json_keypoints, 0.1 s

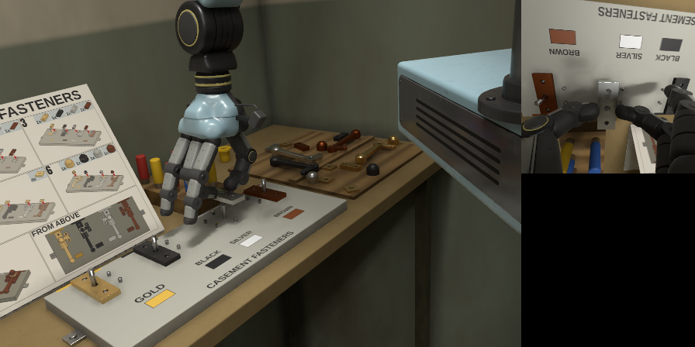R 436 463 69, -6 7 -100, -71 70 9, 22, tips 0 -25 158, 30 96 176, 0 20 161, -30 95 176. Base. Camera -372 403 401, 94 -1 -35, -6 -99 -11
{"arm": {"points": [442.8, 454.9, 188.8, 450.3, 448.9, 67.4, 420.8, 478.0, 71.2], "thumb": [0.0, -24.6, 158.3], "index": [30.3, 95.5, 176.0], "middle": [0.0, 20.3, 161.1], "ring": [-30.3, 94.6, 176.1]}, "base": [0.0, 0.0, 0.000]}

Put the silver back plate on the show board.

{"arm": {"points": [443.8, 456.2, 184.5, 445.0, 454.4, 63.8, 426.1, 473.0, 66.3], "thumb": [0.0, -16.1, 154.1], "index": [30.3, 95.2, 176.2], "middle": [0.0, 7.0, 154.6]}, "base": [-0.1, 0.0, 0.000]}
